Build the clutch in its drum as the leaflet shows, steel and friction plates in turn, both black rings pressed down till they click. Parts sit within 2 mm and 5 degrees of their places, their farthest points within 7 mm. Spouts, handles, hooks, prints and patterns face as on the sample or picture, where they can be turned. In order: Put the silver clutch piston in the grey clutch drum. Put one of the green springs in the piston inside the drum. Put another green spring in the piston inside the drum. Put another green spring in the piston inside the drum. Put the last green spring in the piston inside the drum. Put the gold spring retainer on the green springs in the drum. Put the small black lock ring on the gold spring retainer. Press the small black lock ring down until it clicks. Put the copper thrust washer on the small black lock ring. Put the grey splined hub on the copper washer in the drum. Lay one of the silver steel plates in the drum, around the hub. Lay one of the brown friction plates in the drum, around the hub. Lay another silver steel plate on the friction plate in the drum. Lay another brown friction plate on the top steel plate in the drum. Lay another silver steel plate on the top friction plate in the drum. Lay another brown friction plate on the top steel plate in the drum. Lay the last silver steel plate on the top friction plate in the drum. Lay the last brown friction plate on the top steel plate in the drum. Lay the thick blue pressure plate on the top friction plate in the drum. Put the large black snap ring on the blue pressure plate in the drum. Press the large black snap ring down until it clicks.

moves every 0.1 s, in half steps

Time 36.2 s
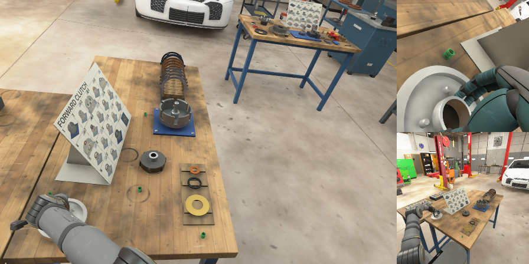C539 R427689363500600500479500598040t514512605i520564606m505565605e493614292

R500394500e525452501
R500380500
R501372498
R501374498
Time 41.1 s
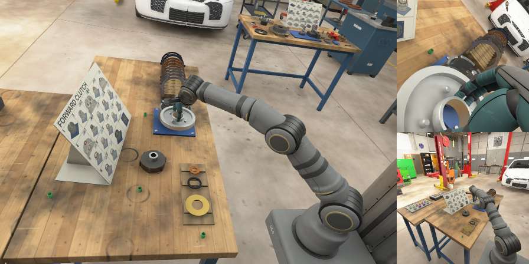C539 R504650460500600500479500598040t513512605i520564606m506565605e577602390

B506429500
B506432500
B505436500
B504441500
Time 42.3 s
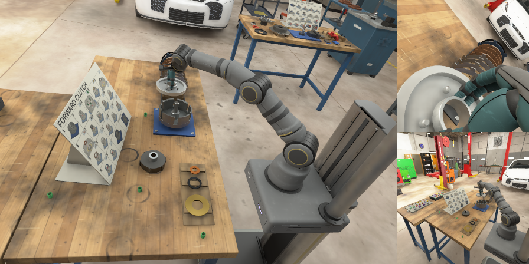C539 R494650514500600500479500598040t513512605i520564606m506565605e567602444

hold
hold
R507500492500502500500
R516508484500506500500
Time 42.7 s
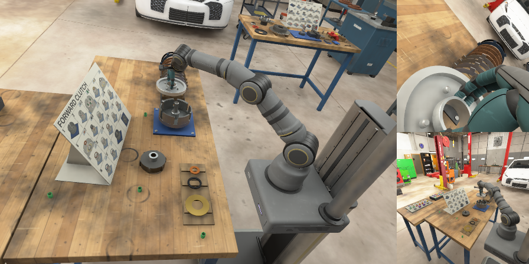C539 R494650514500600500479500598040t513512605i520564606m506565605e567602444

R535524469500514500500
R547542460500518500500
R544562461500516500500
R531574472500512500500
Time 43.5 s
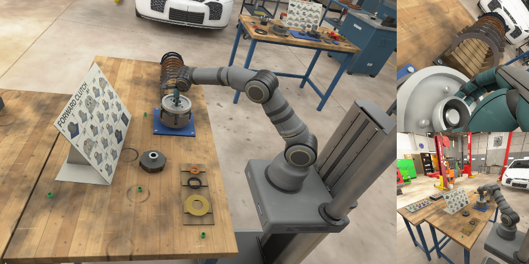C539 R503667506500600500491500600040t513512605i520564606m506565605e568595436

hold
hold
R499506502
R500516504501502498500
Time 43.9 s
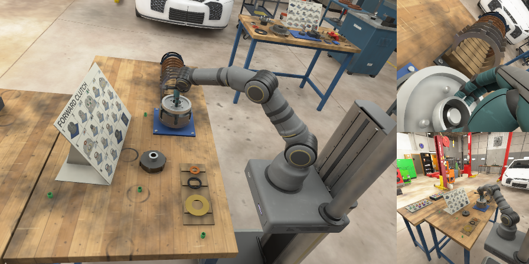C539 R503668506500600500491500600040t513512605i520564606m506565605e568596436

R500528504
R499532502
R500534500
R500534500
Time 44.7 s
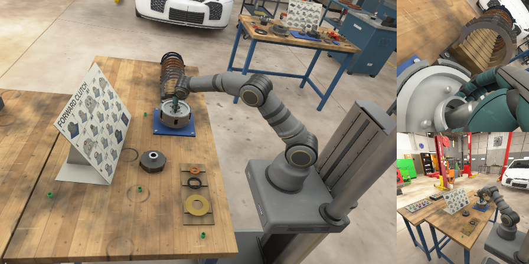C539 R502677507500600501492499600040t514511605i520563606m505565605e564600437

R501546498
R501548498
R503548499
R503548499
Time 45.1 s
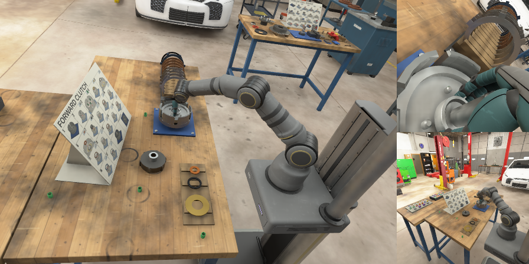C539 R502682507500600501492499600039t514511605i520563606m505565605e563602437

R503544499
R501540498
R501532498
hold
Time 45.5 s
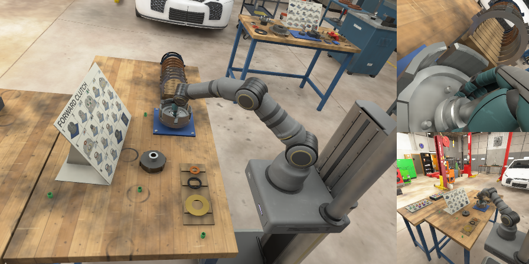C539 R502686507500600501491499600039t514511605i520563606m505564605e562604438

hold
Rt501524495i499489498m500489498
R502520497t500508499i500496499m500496499
R502514497t500499500i500501500m500501500
R502510497t500499500i500502500
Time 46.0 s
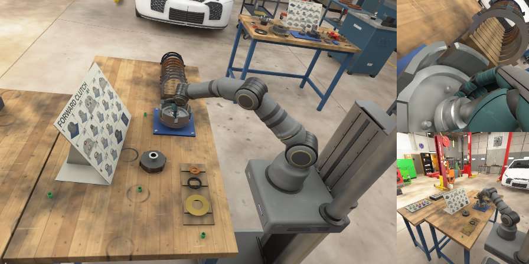C539 R502686507500600501492499600042t514510605i520563605m505565605e562604438

R502504497t500499500i499502500m500502500
R502498497t500498500i499503500m500502500
R502492497t500496500i499508500m500506500
R501484498t499493500i500511500m500509500
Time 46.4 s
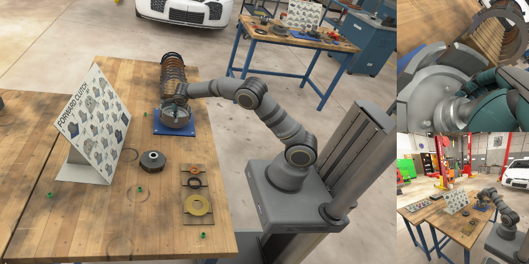C539 R502685507501600500492500600048t514507605i520567605m505568605e562603438

R501470498t499496500i500508500m500507500
R500456500m500503500
R500432500
R500412500t499501500
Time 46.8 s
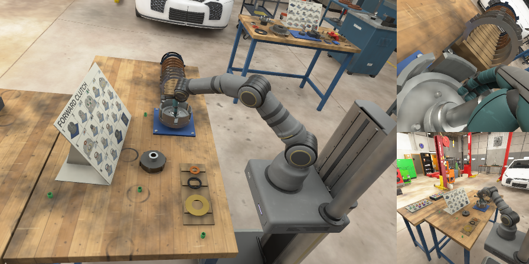C539 R503678507501600501492500600059t513503605i520575605m505575605e564600437

R500398500
R500402500
R500422500
R498448499
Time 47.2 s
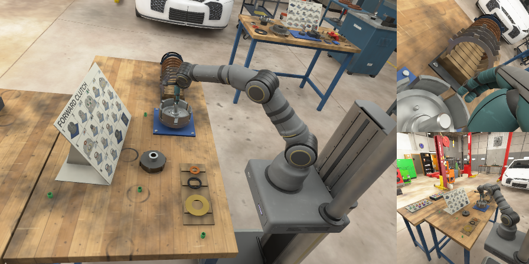C539 R503661507501600501492499600058t512504605i520575605m505574605e569595436

R498474499
hold
R500496500
hold
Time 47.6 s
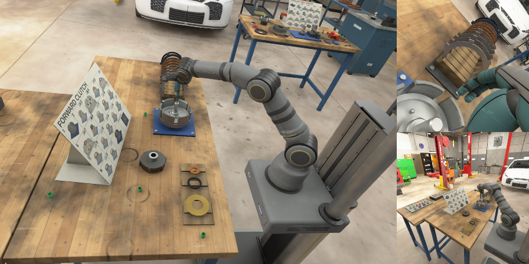C539 R502658507501600501492500600058t512504605i520575605m505574605e569594436

hold
hold
B500504500
B500511500
B500521500
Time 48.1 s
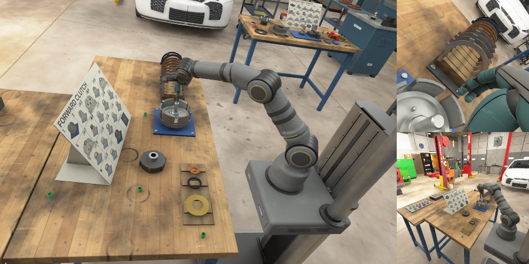C539 R503658505501600500492500600058t512504605i520575605m505574605e569594434

B500529500
B500537499
B501545499
B501552499
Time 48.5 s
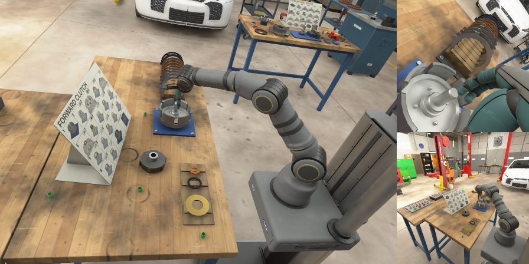C539 R505658489501600500492500600058t512504605i520575605m505574605e571594420

B501558500
B500563500
B500567499
B500570499
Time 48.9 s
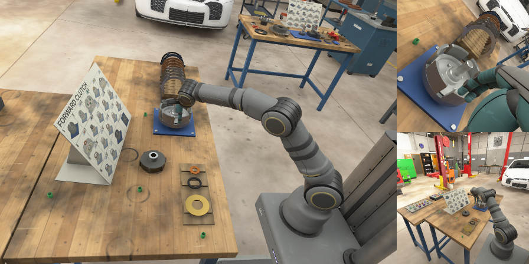C539 R508658463501600501492500600058t512504605i520575605m505574605e574594395

B501573499
B501574500
B501575499
R500500500 B500574499
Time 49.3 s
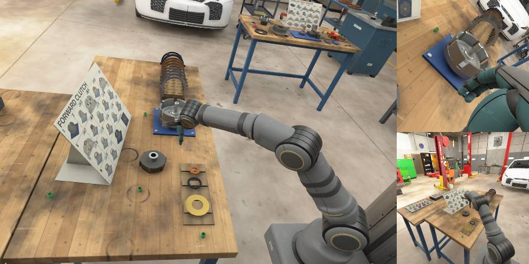C539 R511658432501600501492500600058t512504605i520575605m505574605e577594364

B500572499
B500569500
B501565499
B501560499
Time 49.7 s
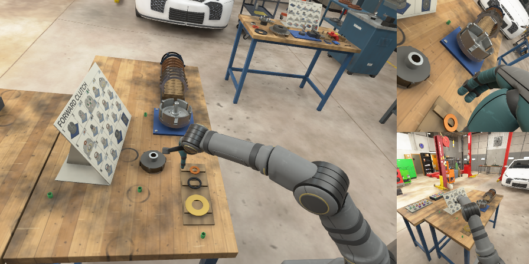C539 R514658404501600501492499600058t512504605i520575605m505574605e580594336

B500555499
B500548500
B500541500
B501533500
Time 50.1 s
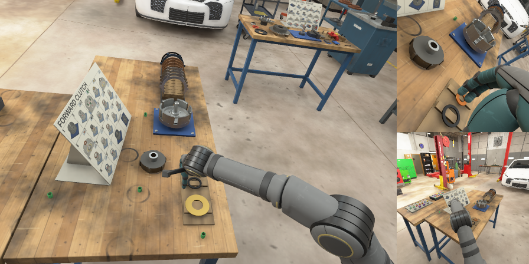C539 R516658385501600501492499600058t512504605i520575605m505574605e582594316

B500525500
B500517500
hold
B504502500
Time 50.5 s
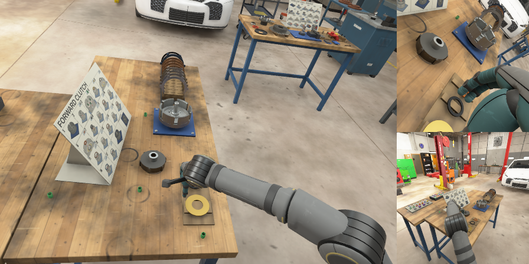C539 R517658379501600501492499600058t512504605i520575605m505574605e583594308

B513500500
B524500499
B534500499
B544500500
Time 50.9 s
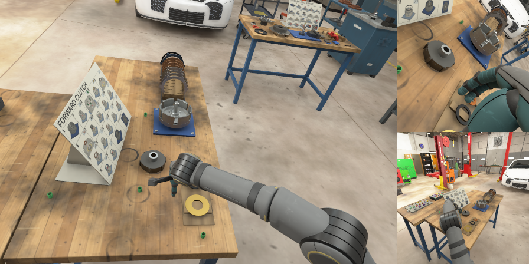C539 R506658379501600501493500600058t512504605i520575605m505574605e574594307

B553500500
B560500500
B565500499
B568500499
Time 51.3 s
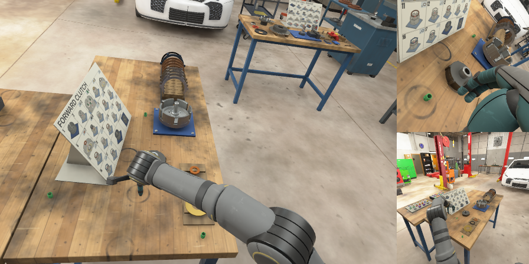C539 R481658376501600501493499600058t512504605i520575605m505574605e550594305

B571500499
B571500500
B570500500
B567500500
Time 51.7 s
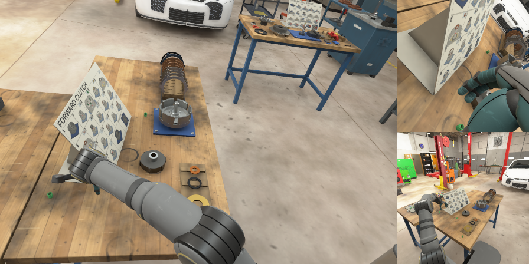C539 R452658373501600501493500600058t512504605i520575605m505574605e522594302

B562500500
B555500500
B548500499
B539500499
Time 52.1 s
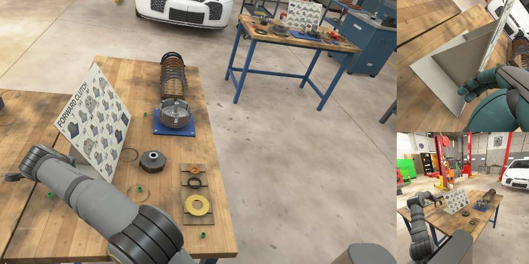C539 R430658371501600501493499600058t512504605i520575605m505574605e498594300

B528500500
B517500500
hold
hold
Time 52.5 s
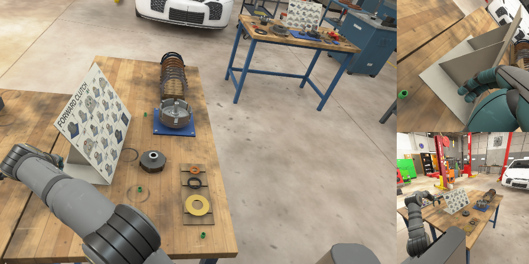C539 R424658371501600501493499600058t512504605i520575605m505574605e490594299

hold
hold
hold
R495508504500496500500t500503500i500497500m500497501
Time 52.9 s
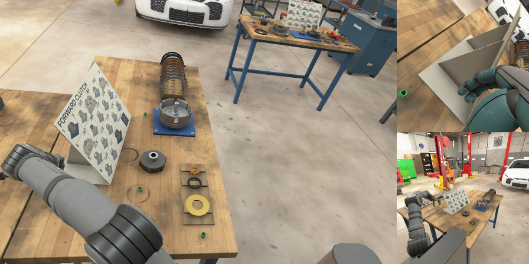C539 R424658371501600501493499600058t512504605i520575605m505574605e490594299

R490518508500490500500t500508500i500491500m500491501
R479538516500480500500t500511500i500488500m500488500
R471554522500470500500t500511500i500488500m500488500
R465568528500464500500t500510500i500489500
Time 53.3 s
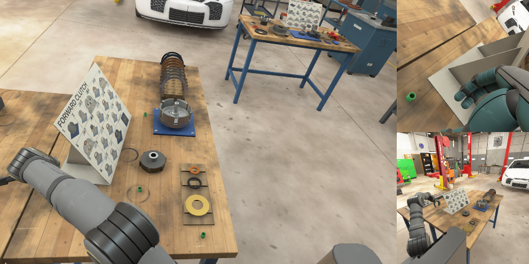C539 R421665374501600501480500598034t513515605i520562605m505562605e489597301

R460574532499460502500t500509500i500495500m500495500
R460576532499458502500t500503500i500496500m500496500
R460576532499458502500i500499500m500499500
R461574530499460502500t500504499i500496499m500497499
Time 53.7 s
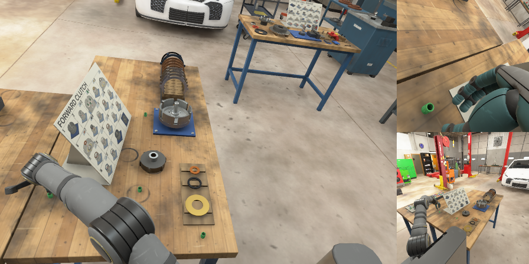C539 R414678380501600500456500590025t513520605i520557605m505558606e486606310

R462568529499464502500t500502500i500499500m500499500
R471554522499472502500t500504499i500498499m500497499
R481536517502480501500t500500501i500501500m500500501
R490518508t500499500m500501500
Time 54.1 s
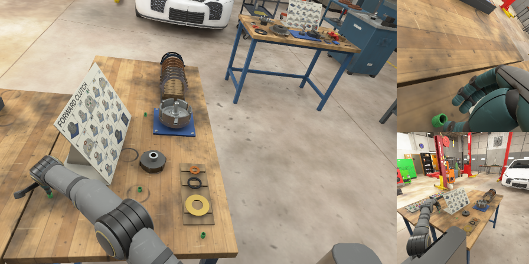C539 R409688384501600500442500581020t513523605i520556605m505556605e486618317

Rt500499500m500501500
R498500499499498502500
hold
R500498500
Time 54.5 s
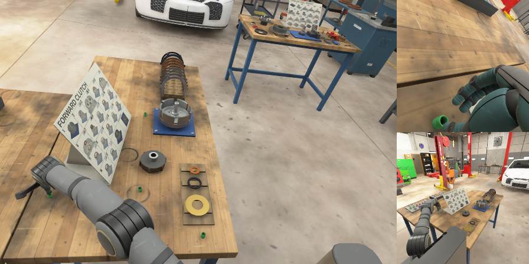C539 R409688384500600500440500580022t513522604i520556605m505557605e486619318

hold
R500500500
R501506498
R501516498
R501526498501502498500
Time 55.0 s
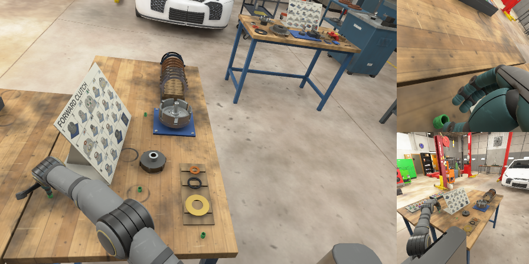C539 R409689384500600500440500580022t513522604i520556605m505557605e486619318

R500532500
R500530500
R500524500
R500514500
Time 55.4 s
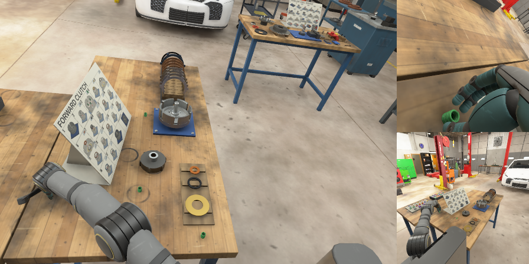C539 R409694384501600500441500581022t513522604i520556605m505557605e485623318

hold
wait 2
Rt500503500i500498500m500498500
Rt500505500i500496500m500495500
hold
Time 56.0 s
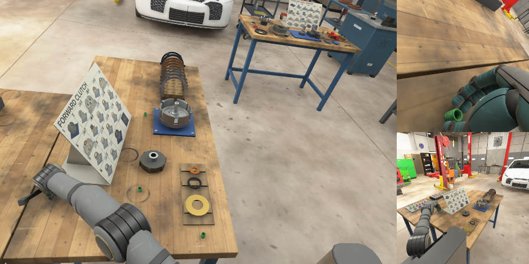C539 R409695384501600500441500581018t513524604i520555605m505555605e485623318

Rt500504500i500496500m500495500
Rt500504500i500496500m500495500
Rt500504500i500496500m500495500
Rt500499500i500496500m500499500
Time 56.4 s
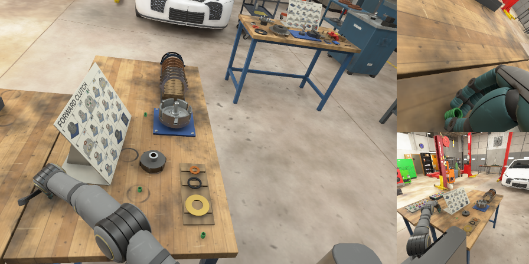C539 R409695384501600500441500581010t513528605i520551605m505550606e485623318

Rt500502499i500500499m500499499
Rt500507498i500499499m500498498
Rt501511497i500498499m500496498
Rt501508498m500497499
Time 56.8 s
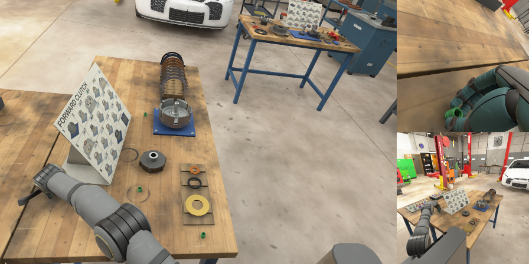C539 R409695384501600500441500581008t513529604i520550605m506549605e485623318

Ri499497499
Rt500506498m499496499
hold
hold
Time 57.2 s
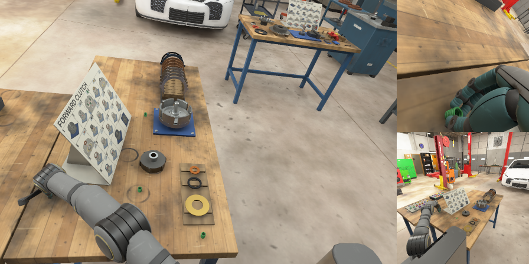C539 R409695384501600500441500581007t513529604i520550605m505549605e485623318

R500490500
R501476498
R501450498
R501428498
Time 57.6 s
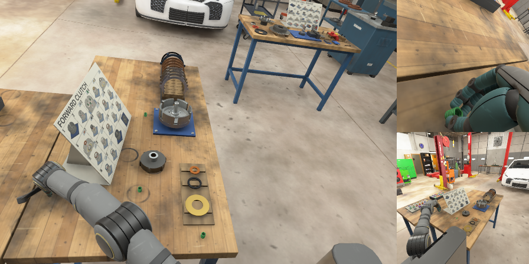C539 R409692384501600500441500581007t513529604i520550605m505549605e485621318

R502402497
R509388493
R517382487
R527384479
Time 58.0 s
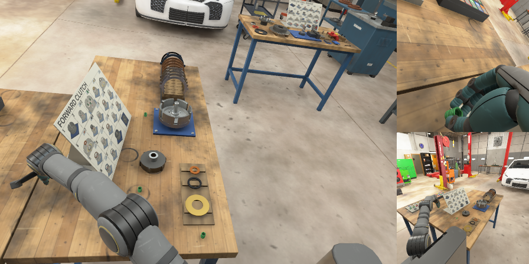C539 R410673383501600500441500581007t513529604i520550605m505549605e488610316

R542396465
R557410450t499505498
R572430438
R580446431t499507498i500496499m500496498
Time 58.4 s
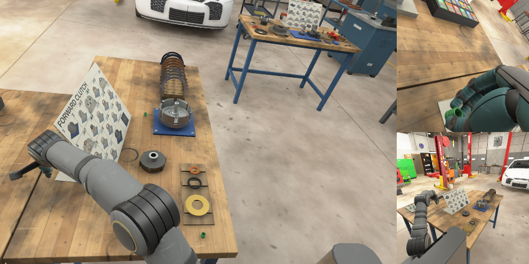C539 R419657375500600501441500581007t513529604i520550605m505549605e497593308

R582460432t499509498m500495498
R576468438
R558478453t500509497i499496499
R537486469m500495497
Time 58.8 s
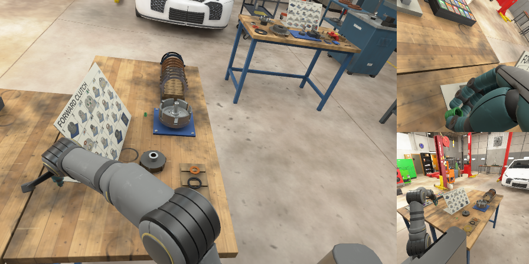C539 R433650364500600501441499581006t513530604i520549605m505549605e509580298

R518494485
hold
hold
hold
hold
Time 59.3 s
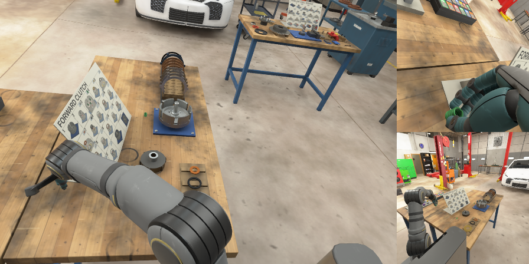C539 R435649362501600500441500581006t513530604i520549605m505549605e512579296

hold
B498500500
B491501500
B481501500
B469502500
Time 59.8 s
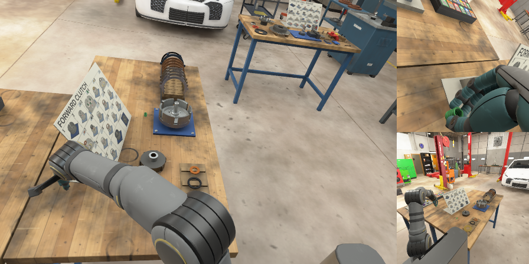C539 R438650362501600500441500581006t513530604i520549605m505549605e515579297

B460503501
B451504501
B444504501
B437504500
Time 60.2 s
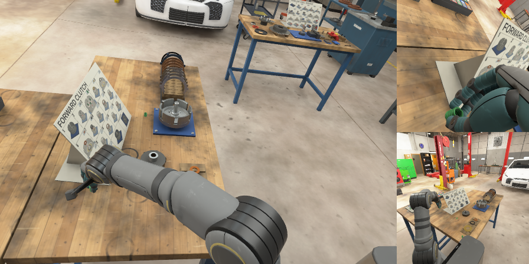C539 R457650362501600500441500581006t513530604i520549605m505549605e534579297

B433504501
B430505501
B429505501
B429505501
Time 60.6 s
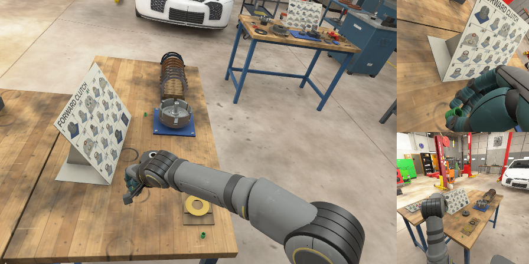C539 R486649363501600500441500581006t513530604i520549605m505549605e563579298

B430504501
B433505501
B439504500
B445504500
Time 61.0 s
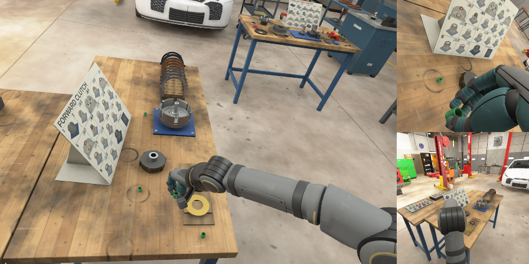C539 R514649364500600500441500580006t513530604i520549605m505549605e590579299

B453503501
B462503501
B472502500
B482501500
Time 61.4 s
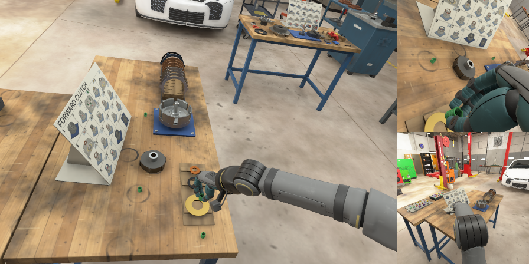C539 R530649364501600500440500580006t513530604i520549605m505549605e607579299

B492500500
B498497500
B501492500
B501486500
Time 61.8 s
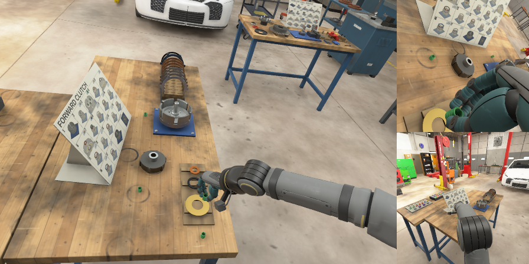C539 R532649365501600500440500580006t513530604i520549605m505549605e609579301

B500480500
R499500502 B499474500
Ri499495498m501495498 B500468500
B500462500
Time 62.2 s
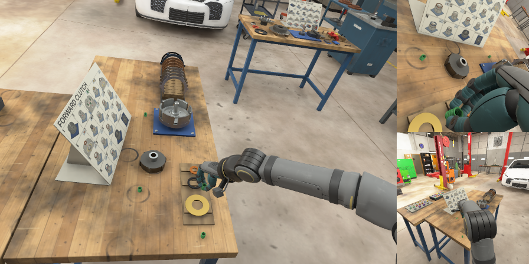C539 R531649375501600500440500580006t513530604i520549605m505549605e608579311

B500457500
B500453500
Rt499506499i499498499m499497499 B500448499
B500443499
